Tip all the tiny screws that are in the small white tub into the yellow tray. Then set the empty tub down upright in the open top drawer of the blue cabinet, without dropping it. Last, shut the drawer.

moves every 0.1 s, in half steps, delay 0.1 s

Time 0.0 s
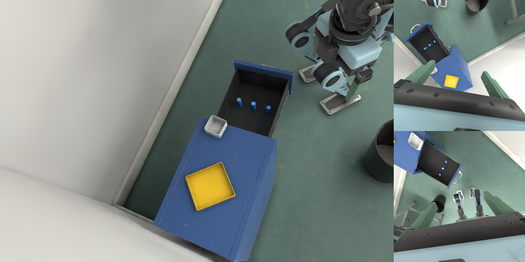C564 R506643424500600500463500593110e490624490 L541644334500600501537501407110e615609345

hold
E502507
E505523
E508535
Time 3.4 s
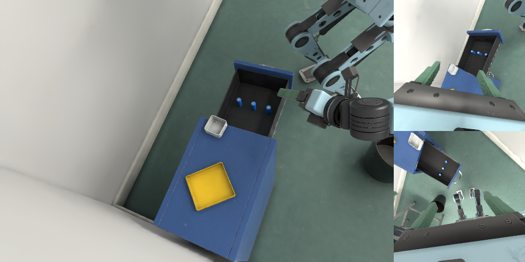C564 R506643424499600500463500593110e490624490 L523686344443556561567574496088e630658324

L459544511529480490500
L458544508527480486500
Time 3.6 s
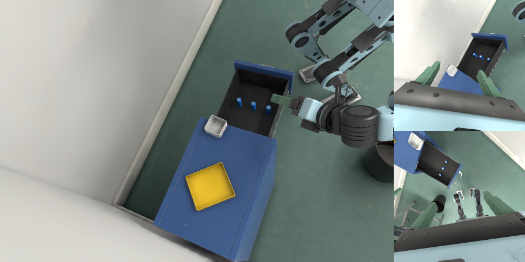C564 R506643424500600500463500593110e490624490 L520689345441552562569572506088e629660323

L454544508526478484500
L452542507525478481500
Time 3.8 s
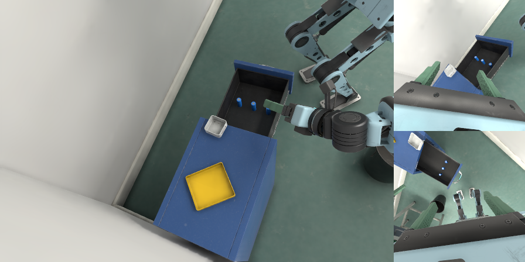C564 R506643424499600500463500593110e490624490 L515694346439548563572567518088e626666321

L452540507523476480500
L451536509520476478500
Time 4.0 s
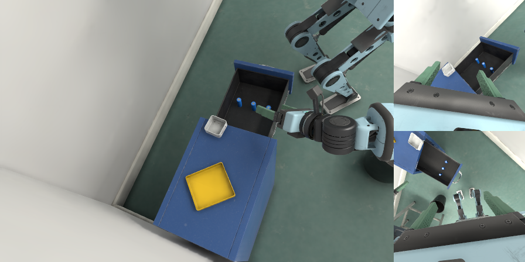C564 R506643424499600500463500593110e490624490 L510699347437546563574560531088e622675320

L449534508518476478500
L450534506516476477500
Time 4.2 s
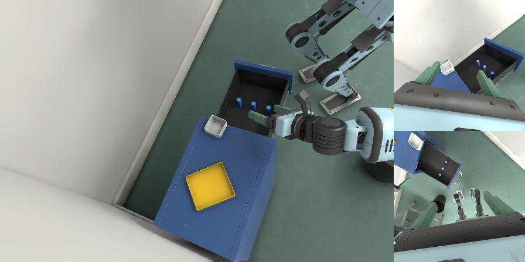C564 R506643424499600500463500593110e490624490 L503704348435546560575549544088e615685320

L451532505512474475500
L451530505511474474500
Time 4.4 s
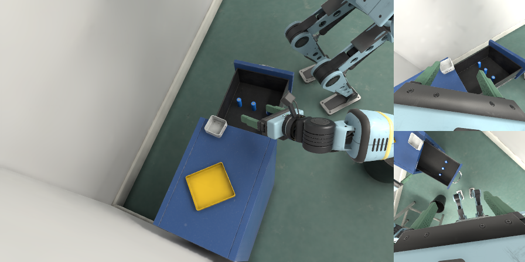C564 R506643424499600500463500593110e490624490 L498708349434549557575539554088e610689320

L450528506511474474500
L451528505509472473500
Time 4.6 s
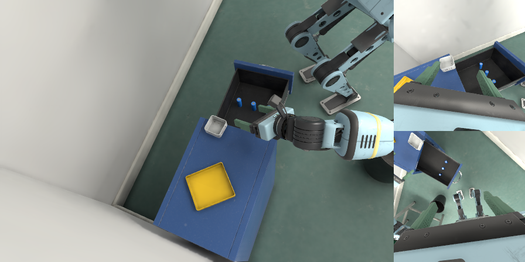C564 R506643424499600500463500593110e490624490 L494710349434552554573532560088e607690320

L450526502506472474500
L452524503504472473500
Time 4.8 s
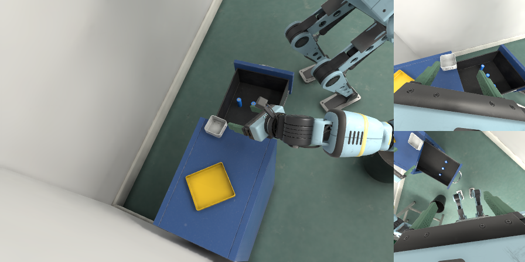C564 R506643424499600500463500593110e490624490 L488713350434557549570522568088e601693320

L452522503504472473500
L454520504502472474500
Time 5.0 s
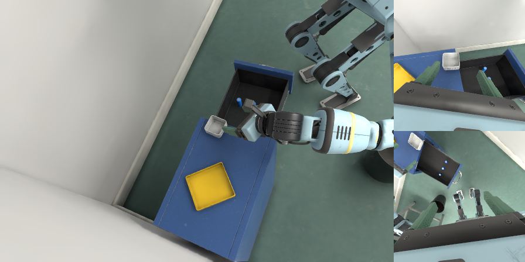C564 R506643424499600500463500593110e490624490 L483716350435562544564514575088e594694321

L458518504501476476500
L465514503499480479500e451494509
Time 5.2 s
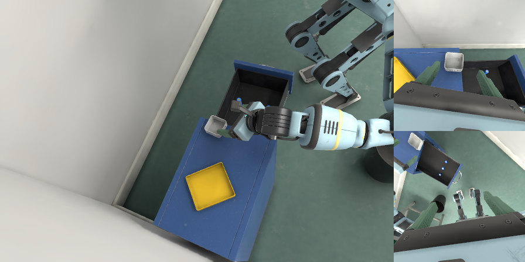C564 R506643424499600500463500593110e490624490 L478718350438568539558507582088e587695322

L477510502498486486500
L487506500500490491500
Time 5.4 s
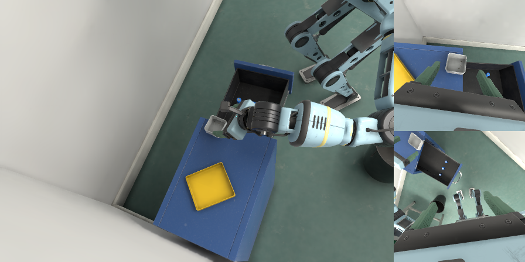C564 R506643424499600500463500593110e490624490 L474720350441573534552502586088e582695323

L494504499
hold
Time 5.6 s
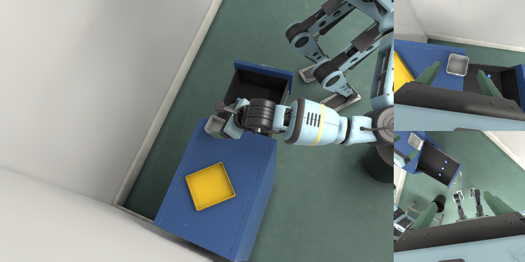C564 R506643424499600500463500593110e490624490 L472721350442575532548500588088e579694324

hold
L497506501
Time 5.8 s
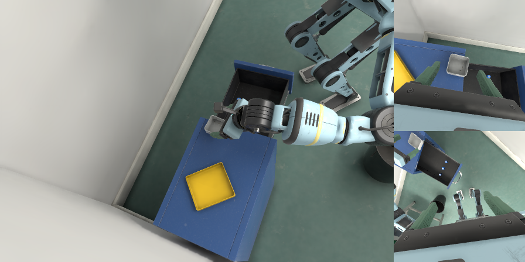C564 R506643424499600500463500593110e490624490 L472721351442575532548500588088e579694324

L495514502
L493526505500502500500
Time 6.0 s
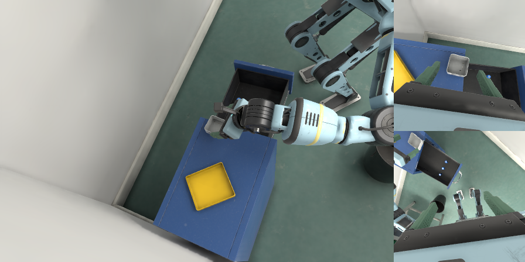C564 R506643424499600500463500593110e490624490 L472721351442575531548500588088e578694324

L491534505500504500500
L488538505
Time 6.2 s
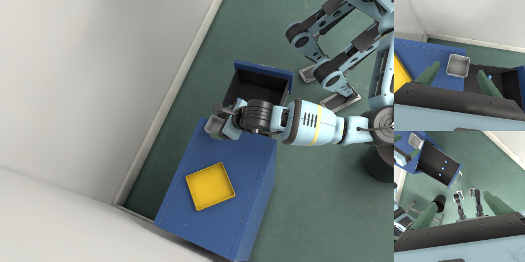C564 R506643424499600500463500593110e490624490 L471725351443575532549500587088e577697325

L488538505498502499500
L491534505498502499500
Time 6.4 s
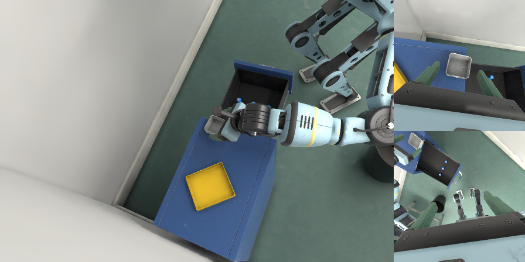C564 R506643424500600500463500593110e490624490 L469729352443575533550500587088e576698326

L494526504
L496516503
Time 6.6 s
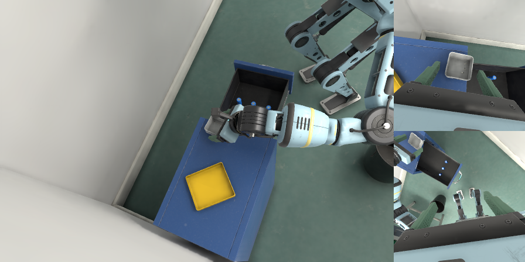C564 R506643424500600500463500593110e490624490 L468732352443576533550500586088e576700327

L497510501
hold
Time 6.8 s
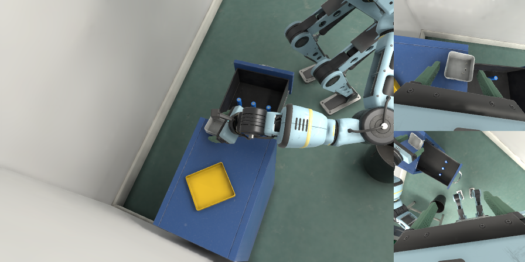C564 R506643424500600500463500593110e490624490 L468734352443576533550500586088e575700327

hold
hold
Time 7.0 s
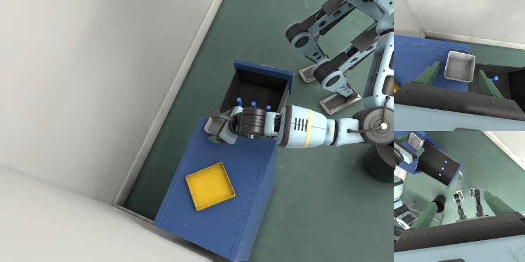C564 R506643424500600500463500593110e490624490 L468734352443576533550500586088e575700327

L500500500500500500495
hold
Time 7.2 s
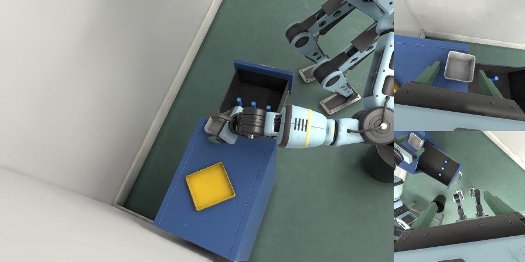C564 R506643424500600500463500593110e490624490 L468734352443576533550500586088e575700327

L500500500500500500495
hold
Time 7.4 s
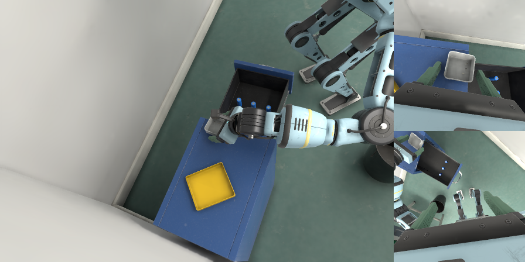C564 R506643424500600500463500593110e490624490 L468734352443576533550500586079e575700327

L500500500500500500495
hold
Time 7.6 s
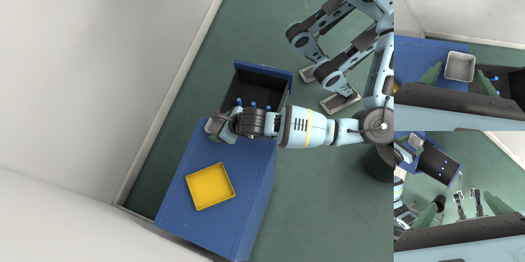C564 R506643424500600500463500593110e490624490 L468734352443576533550500586079e575700327

L500500500500500500495
hold
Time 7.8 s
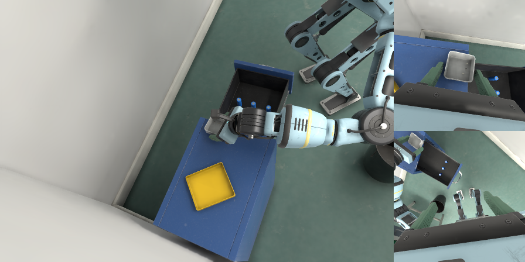C564 R506643424500600500463500593110e490624490 L468734352443576533550500586074e575700327

L500500500500500500495
hold
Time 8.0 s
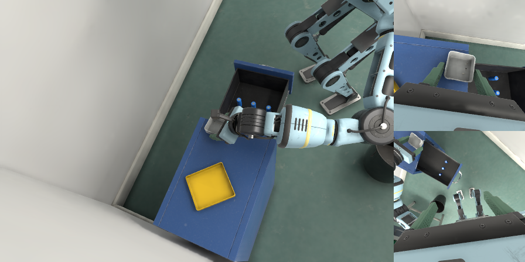C564 R506643424500600500463500593110e490624490 L468734352443576533550500587069e575700327

L500500500500500500495
hold
